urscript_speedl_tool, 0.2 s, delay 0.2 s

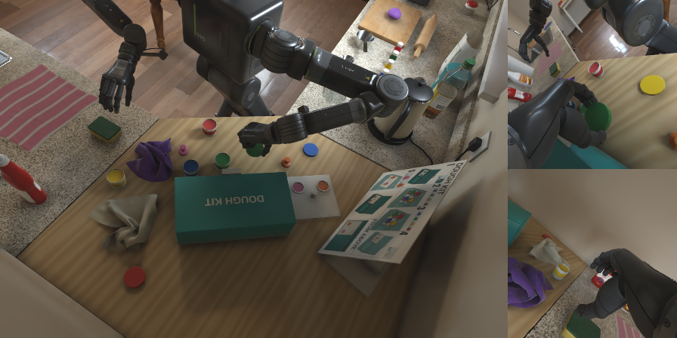R -317 834 720, -11 83 -55, -17 -56 -81, 72, tips 15 3 124, 21 91 125, 4 91 125, -12 91 122, -28 92 108. L 109 861 616, 0 100 -1, 80 -1 -60, 52, tips 15 -11 124, 24 -78 125, 6 -78 125, -10 -42 56, -22 -42 51. Base. Camera 988, 10 85 52, 99 -12 0

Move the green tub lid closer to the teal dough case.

speedl(in_tool([0.000, 0.000, 0.000, 0.00, 0.00, 0.00]), a=5) # right
rq_move(62) # right
set_thumb([0.000, 0.000, 0.000]) # right
set_index([0.000, 0.000, 0.000]) # right
set_middle([0.000, 0.000, 0.000]) # right
set_ring([0.000, 0.000, 0.000]) # right
set_little([0.000, 0.000, 0.000]) # right
speedl(in_tool([0.024, -0.012, 0.175, 0.00, 0.00, 0.00]), a=5) # left
rq_move(157) # left
set_thumb([0.000, 0.000, 0.000]) # left
set_index([0.000, 0.000, 0.000]) # left
set_middle([0.000, 0.000, 0.000]) # left
set_ring([0.000, 0.000, 0.000]) # left
set_little([0.000, 0.000, 0.000]) # left
set_base([0.000, 0.000, 0.00])
